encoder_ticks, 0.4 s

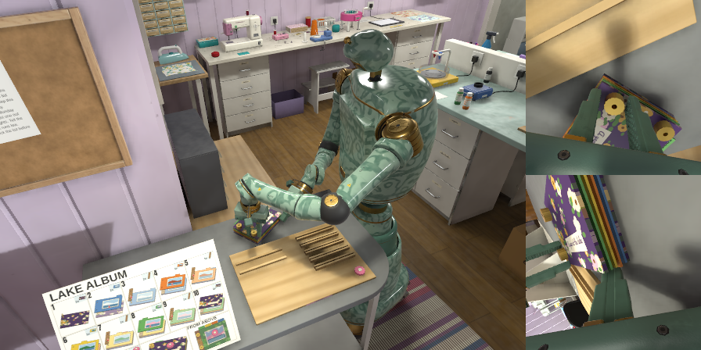R joints 19 0 -61 100 0 -65 -39, 423 134 20, 69 48 -54, -44 -31 -84, 0. L joints 71 33 -74 79 103 -106 -37, 544 210 44, 0 -1 -100, 92 -40 0, 29. Torso joints 341. Base. Camera 566 1094 936, -7 -81 -59, -99 13 -7
2269,2051,1359,3185,2052,1307,1605,0,2861,2425,1211,2947,3222,837,1631,29,341,0,0,2048

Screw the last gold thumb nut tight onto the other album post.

2270,2051,1359,3185,2053,1307,1605,0,2888,2429,1167,2945,3235,867,2174,29,341,0,0,2048
